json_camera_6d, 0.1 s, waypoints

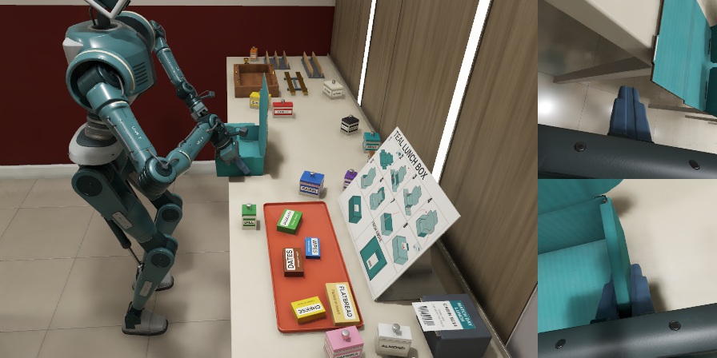R -80 -35 1532, 54 68 50, 8 55 -83, 9. L -226 -210 1876, 62 78 1, 7 -5 -100, 0. Base. Camera 1678, 2 -83 -56
{"right": {"position": [-0.080, -0.035, 1.532], "rotation": [0.838, -0.488, -0.244, 0.081, 0.553, -0.829], "gripper": 0.009}, "left": {"position": [-0.226, -0.210, 1.876], "rotation": [0.779, -0.621, 0.087, 0.074, -0.047, -0.996], "gripper": 0.000}, "base": [0.000, 0.000, 0.000]}

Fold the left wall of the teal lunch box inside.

{"right": {"position": [-0.078, -0.029, 1.535], "rotation": [0.834, -0.488, -0.257, 0.075, 0.562, -0.824], "gripper": 0.000}, "left": {"position": [-0.206, -0.198, 1.860], "rotation": [0.784, -0.615, 0.083, 0.073, -0.042, -0.996], "gripper": 0.000}, "base": [0.000, 0.000, 0.000]}
